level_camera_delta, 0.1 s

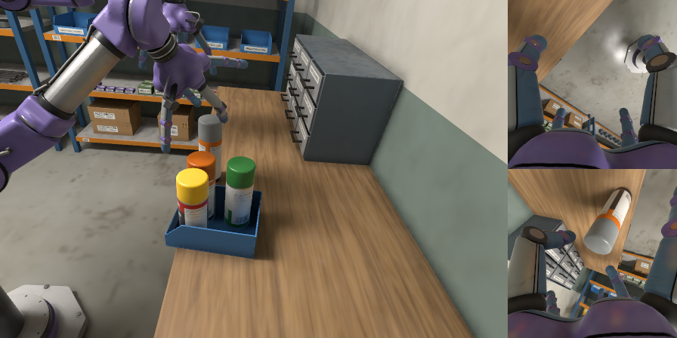R -86 300 671, 42 81 40, -69 0 72, 91, tips 0 -55 179, 146 0 157, 0 56 179, -146 0 157. L -215 276 914, 0 100 0, 6 0 -100, 195, tips 0 110 179, 110 0 179, 0 -110 179, -110 0 179. Camera 1387, 6 58 81, 100 -10 0

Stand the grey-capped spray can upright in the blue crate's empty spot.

R500521500500500500493t500505500i499500501m500496500r501500501 L500500500
